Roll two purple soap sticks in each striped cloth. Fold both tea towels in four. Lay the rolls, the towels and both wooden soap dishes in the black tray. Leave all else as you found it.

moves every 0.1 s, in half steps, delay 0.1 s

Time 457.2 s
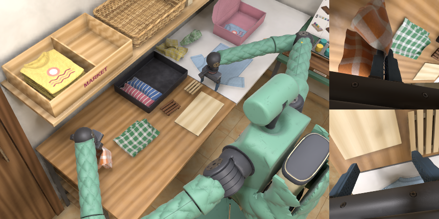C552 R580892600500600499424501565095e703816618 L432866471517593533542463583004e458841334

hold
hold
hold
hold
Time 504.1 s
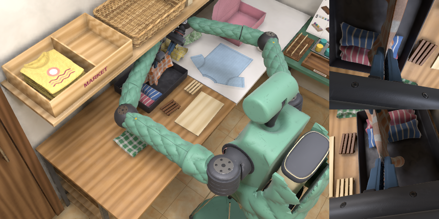C552 R515867639455567441420500560004e659826627 L496868613500600501580500439004e467828490

hold
hold
hold
hold
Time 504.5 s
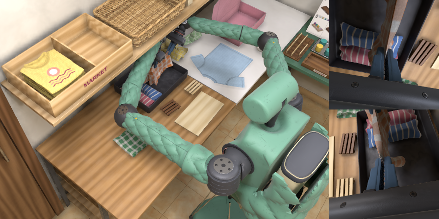C552 R515867639455567441420500560004e659826627 L496868613500600501580500439004e467828490

hold
hold
R503496503 L497496497
R501498504501502499500 L497496503
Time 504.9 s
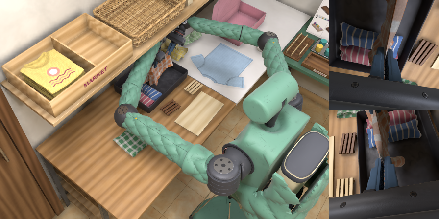C552 R515867639455567441420500560004e659826627 L496868613500600501580500439004e467828490

R497498509501502501500 L494496509
R493498513503502503500 L490496516501500504500
R486500523504500504500 L485496527504500507500
R481498531506500506500e458504501 L481496534504500507500
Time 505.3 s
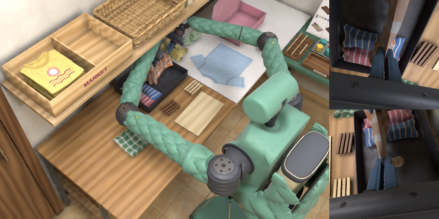C552 R514867642454567442421498561004e659826627 L494868616498600501580502440004e468827491

R474500541507500507500 L474496541504500507500
R471498547507502507500 L469498543506500508500
R470500548506500506500 L468500544506500508500
R471500547504500507500 L467500543507500507500
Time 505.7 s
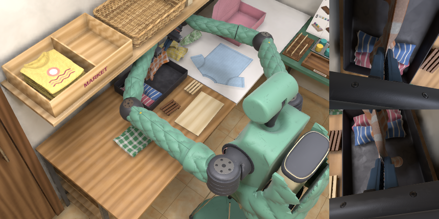C552 R509868651451567444421492561004e652826627 L489869625494600504579507440004e473825497

R471500541504500507500 L471500539507500507500
R475502537506502506500e441508495 L474500533506500508500
R479504530506502506500e446506495 L476502527504500507500
R483506526 L482502521
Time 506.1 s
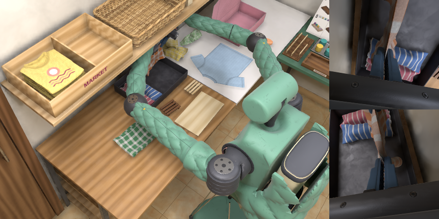C552 R503869660448566446421487560004e644828627 L483870634489599507579513440004e477823502

R483510520503500503500 L482506516503500503500
R486512517504500501500 L483510514503500506500
R492516511504500501500 L487514510
R497518509503500503500 L496516504503500503500
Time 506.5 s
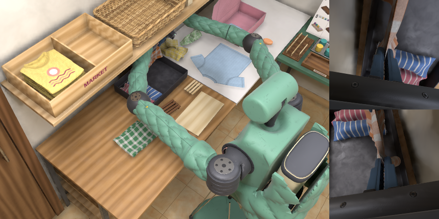C552 R499872664446566447422484560004e638829626 L480872639487599509579516440004e481822505

R506520500503500503500 L503518497e523510517
R511522491504502501500 L508522489501500501500e516512510
R517522486 L514524483500500503500
R521526484503500500500 L518526481
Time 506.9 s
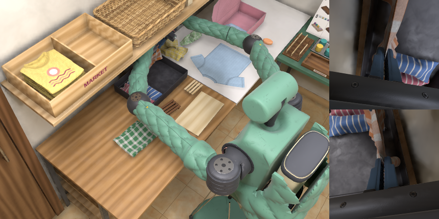C552 R500878664445566449422482560004e639831626 L481877639486598510578518440004e481824505

R521526484504500499500 L518528481501500501500
R521528484506502500500 L521530481
R522526483506502500500e507512498 L520530480503498503500
R524528481506502500500 L522528480
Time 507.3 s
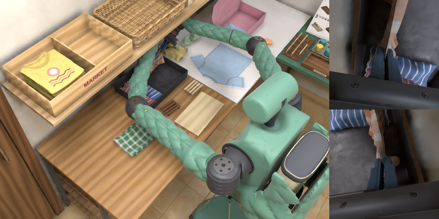C552 R504884661445568451422480560004e645834626 L485883636485598511578519441004e479828502

R524526481507500498500 L522528477
R525528480507500498500 L522528477500500503500
R525526480 L524528478
R525524480506502497500 L524528478501500501500
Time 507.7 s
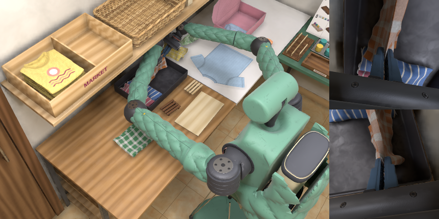C552 R509890658445570454422478559004e651835626 L489890632483598512578521441004e477833499

R525524480507502498500 L522528477501500501500
R527524478508502497500 L524528476501500501500
R527524478508502497500 L525524477501500501500
R527520478508502497500e510502498 L527522476501500504500e506514503
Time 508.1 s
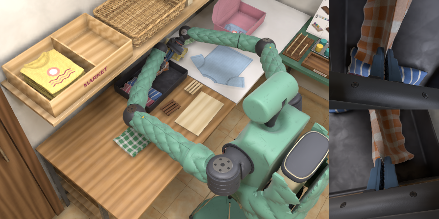C552 R514896654446572458423477559004e658836625 L494896628482597513578523441004e476837497

R528522480508502497500 L527522476
R528520480508502497500 L525522477501500501500
R528520477508502497500 L527524476501500501500
R528518477508502497500 L525520477
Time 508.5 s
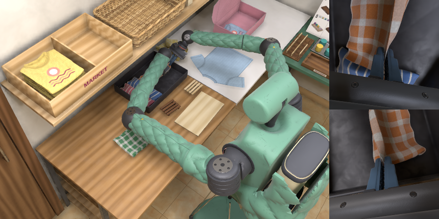C552 R519901650446576463423475559004e664835625 L499901624480597515577525442004e474839494

R518510484 L515510484
L506502491
hold
hold
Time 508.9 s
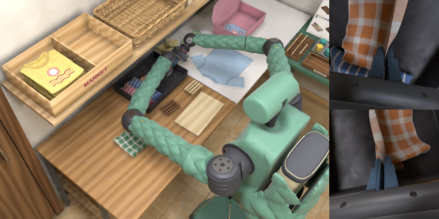C552 R522903648447577465423474559004e669835625 L502904622479597515577526442004e474842493

hold
R511500489501500499500 L513502490
R520506480504500496500 L522506483
R522510477506502494500 L528510480
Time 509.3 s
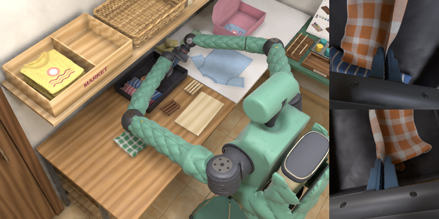C552 R523904647447578465423474559004e669835624 L504905621479597515577525442004e474842493

R519508477 L525508483
R518510479504500496500e500500500 L522510483
R517508480506500497500 L520508486503502500500
R514504483506502497500 L517508486
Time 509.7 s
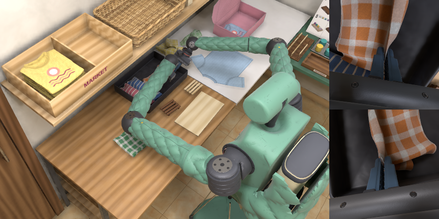C552 R527907643449580468423474558004e673834624 L508907618479597515577526442004e474845492

R515506484504502496500 L515506487500500500500
R514504486 L515506487
R513502487503500497500 L515504487
R513502487 L511504489
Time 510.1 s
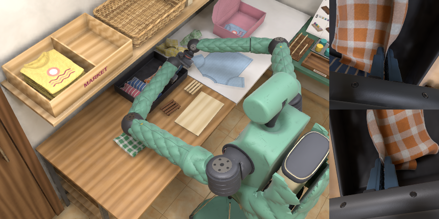C552 R530909640451582471423475559004e676833624 L512909616479597515577526442004e474847491

R508500489503500497500 L510502490
R507500493
hold
hold
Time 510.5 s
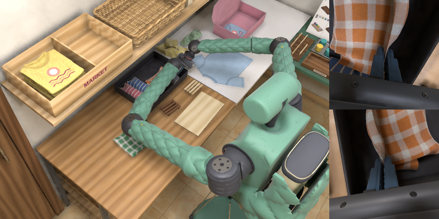C552 R532909639452583472423475558004e678832624 L513910615479597515577526441004e473848490

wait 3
R497494497501502501518 L497496497501500499518
R494494497
R494492497500500503500 L497494497
R497492497 L500492497
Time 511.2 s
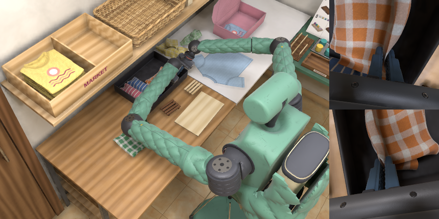C552 R531909639451583473423474559016e678832624 L513910615480597516577526442019e473848490

R503488500501500499500 L500486497
R507484501 L504482496e509492514
R511476503504502499500 L506476494
R517472503 L507472493
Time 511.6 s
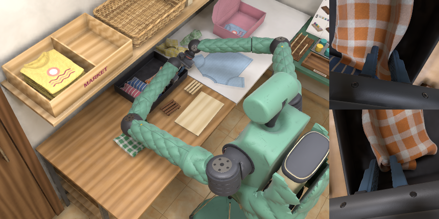C552 R531908639451583473423474558022e678832624 L513908615480597516577526442022e473847490

R518466504504502499500 L508468491
R518464501503500497500 L510464490
R521460498506502491500e496480504 L511458486499500499500
R524456495507504487500 L514454483496500496500
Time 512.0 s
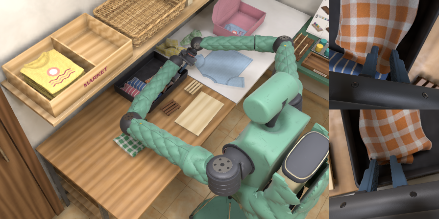C552 R535902640452584475423473559022e682829623 L514902614480597516577526442022e472844490

R527446493510504484500 L517448480496500493500
R528446488508502486500 L518446479497500494500
R518460490506502489500 L511460486497500497500
L504484493
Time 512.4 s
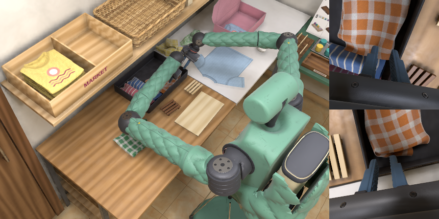C552 R540893639460590481423477559022e685822624 L517893610483598514578522441022e470841489

hold
hold
L500496497
hold
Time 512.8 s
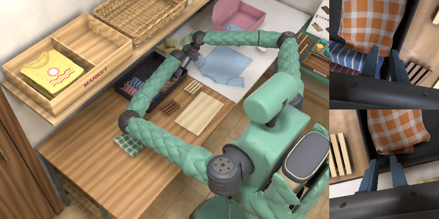C552 R541891639462591482422479559022e685822624 L518891610483598512578521441022e470840489

hold
L501494496
hold
hold
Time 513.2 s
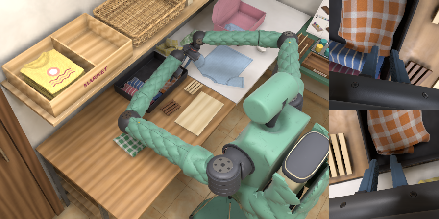C552 R541891639462591482422479559022e685821624 L518891610483598513578521441022e470840489

L500498497
hold
R501494484501500496500 L494494475500500497500
R501492459504502490500 L481492437497502494500e470504462
R501488436507504484506 L468490404496502493506
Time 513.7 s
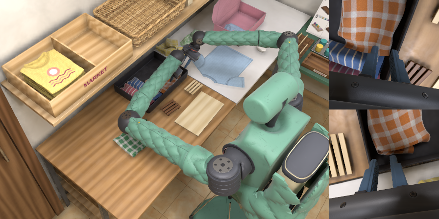C552 R541891639462591482422479559022e685821624 L518891608484598512578520441022e469840488

R498488428510504481500 L465488396494504492500
R496490429508502480500e459492510 L468490399493504493500
R496492429508502480500e453494511 L469494400493502493500
R496492432507504482506e448492511 L469496403493502493506
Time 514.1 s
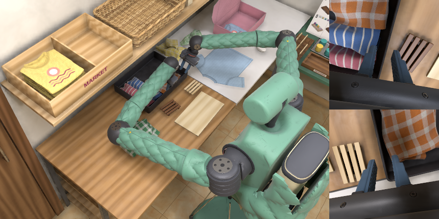C552 R541889625473596488422485560028e681819625 L511889589489599510577515438028e458841472

R492494428507504482500e442498511 L470496404491502492500
R488494427508504480500 L469496406491502492500
R485496424508504480500 L468494407493502490500
R485496424508504480506 L466496409494504492506
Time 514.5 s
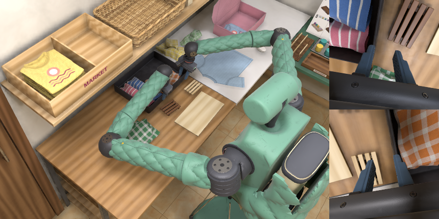C552 R539889611486599494422492562034e672818627 L505889570494600505577508437034e450842456

R483496425507502482500 L469498411493504493500
R479496421504502484500e417500505 L469498411494502494500e475498423
R473496418503502491500 L468498416496502496500
R468498413501502496500 L465498416
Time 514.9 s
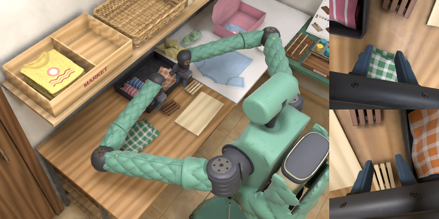C552 R535889596498600499423499563040e658817628 L499889552499600501576501435040e444842438

R461500406501502499500 L463500414
R456502402500502500504e412512496 L464502414500502500504
R453502396 L462504413
R452504395500502500500 L464504414
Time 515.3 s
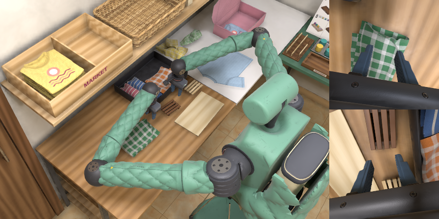C552 R528889578500600500424500565040e643819628 L491889535500600501575500434040e440841420

R451506393 L464504417
R449506397500502500500 L466506423
R449506400499502501500e396518475 L466508425500502500500e499488418
R452508406499502501504 L468508430500502500504
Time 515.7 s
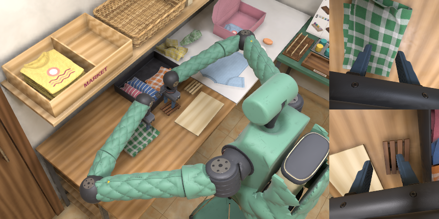C552 R517890557500600500424500565044e623822625 L483890519500600501575500434044e438840401

R455508412500502500500 L469508434
R458510420500502500500 L475510442
R462510430 L477510449500502500500
R471512444499502501500 L481510459
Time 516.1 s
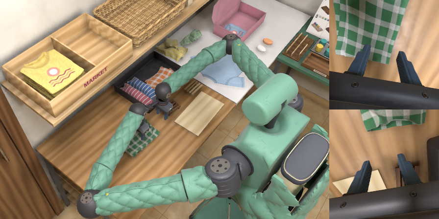C552 R507893539500600500426500567048e604826619 L477893505500600501575500433048e439837384

R472514454e447516474 L484512465
R477518464500502500503 L488518472499500501503
R480524466 L488526475
R485530472 L490530479
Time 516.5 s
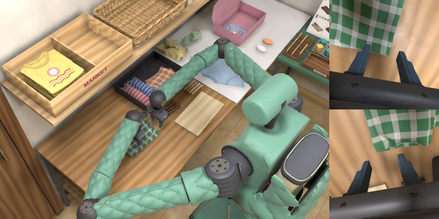C552 R501896528500600500426500568048e593828613 L473896497500600501574501433048e441837375

R487534479 L491532483
R491526483 L496526490
R497512492
L501500499
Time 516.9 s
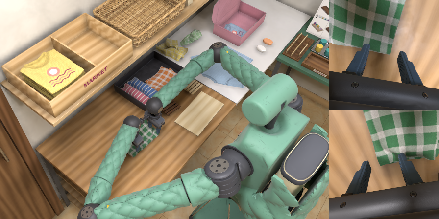C552 R498903523501600500426500568051e588833610 L471903494500600501574500433051e442838371

L503496500
hold
hold
R501498501
R504498504 L503498503
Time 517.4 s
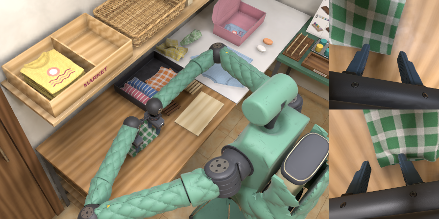C552 R498903523500600500426500568051e588833610 L471903494500600501574500433051e442839371

L504498504
R506498503 L504498504
hold
hold
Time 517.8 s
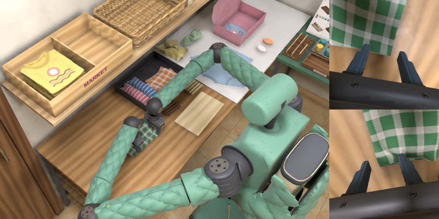C552 R498903524500600500426500568051e588833610 L471904494500600500574500433051e442839372

R501500499 L503500500
R494512492501500504500 L506510497501500501500
R487524485503500506494 L507524496503500503494
R488530483504498504500 L506528497503502503500
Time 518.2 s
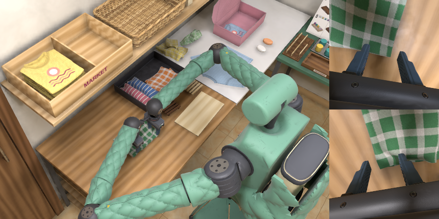C552 R497905523499600500426499568051e588834610 L471905494499600501574501433051e442839372

R493528487503498503500 L504528499503502503500e502508507
R497526494 L504526499
R503524500 L504522499
R504522501 L503522500
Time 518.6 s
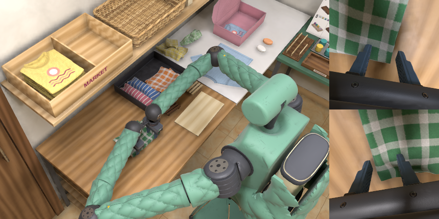C552 R495912521497600502426497567045e585838607 L471912494498600503573503432045e443841371

R503518500e496508496 L503518500
R501510499 L503510500
hold
hold
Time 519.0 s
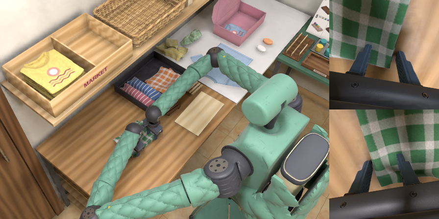C552 R495915521497600502426497567045e585839607 L471915494498600503573503432045e443843371

hold
R503498503 L503498500
R501500501 L501500501
R503502500 L501502501
R503504500 L503504500
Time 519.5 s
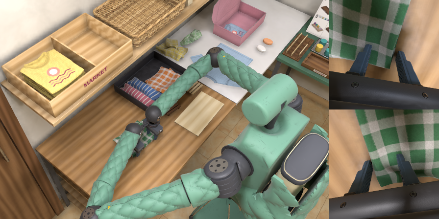C552 R495915521497600502426497567045e585839607 L471916494498600503573503432045e443843371

R503504500 L503504500
R503504500 L503502500
R503502500501500501492 L501500501499500501493
R500502503 L500500503
